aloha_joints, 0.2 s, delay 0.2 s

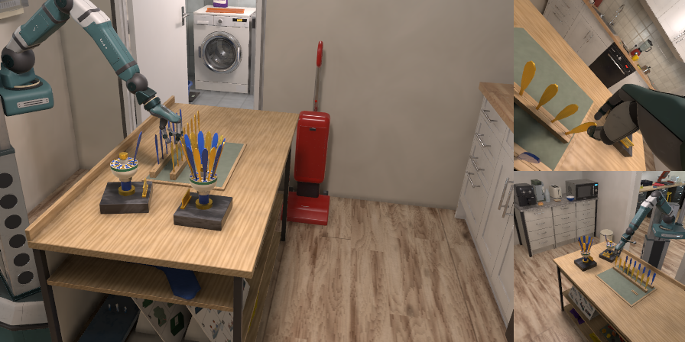R joints 55 42 103 -5 -8, 417 -493 164, -5 -9 -100, 66 -75 3, 6, tips 15 32 124, 16 62 125, 7 44 73. Torso joints 730. Base. Camera -400 -1989 882, 57 69 -45, 78 -62 3
[0.961, 0.741, 1.795, -0.079, -0.147, 0.06, 0.015, 0.032, 0.124, 0.016, 0.062, 0.125, 0.007, 0.044, 0.073, 0.730, 0.000, 0.000, 0.000]

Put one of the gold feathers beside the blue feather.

[0.960, 0.768, 1.789, -0.100, -0.147, 0.05, 0.015, 0.033, 0.124, 0.016, 0.061, 0.125, 0.006, 0.043, 0.074, 0.730, 0.000, 0.000, 0.000]
